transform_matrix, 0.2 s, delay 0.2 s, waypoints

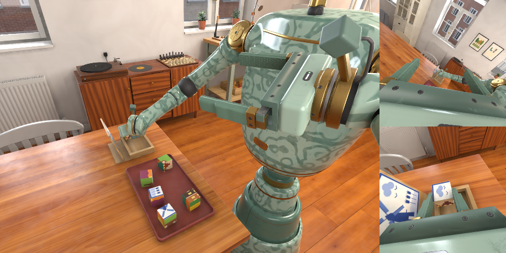R 462 -506 80, 2 -82 -58, -100 -2 0, 44. L 429 145 532, 38 -92 -7, -87 -39 30, 110. Base. Camera 638 394 649, -42 -74 -53, -87 49 0
right matrix: 0.009 -1.000 0.020 0.462 -0.579 -0.021 -0.815 -0.506 0.816 -0.004 -0.579 0.080; gripper: 0.044
left matrix: 0.307 -0.872 0.383 0.429 0.055 -0.385 -0.921 0.145 0.950 0.304 -0.070 0.532; gripper: 0.110
base: 0.000 0.000 0.000

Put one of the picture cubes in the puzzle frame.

right matrix: -0.009 -1.000 0.013 0.464 -0.569 -0.005 -0.822 -0.507 0.822 -0.014 -0.569 0.054; gripper: 0.034
left matrix: 0.305 -0.872 0.383 0.429 0.055 -0.385 -0.921 0.145 0.951 0.302 -0.070 0.532
base: 0.001 0.001 0.000
